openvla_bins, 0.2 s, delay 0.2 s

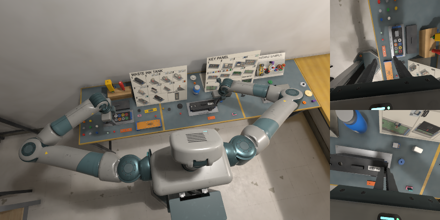R 401 -62 1314, 0 38 92, 99 -15 6, 8. L -324 55 1064, 1 38 93, -16 -91 37, 60. Base. Camera 1265, -1 -38 -92

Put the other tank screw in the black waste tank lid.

128 128 128 128 128 128 46 122 110 135 128 138 152 120 128 128 128
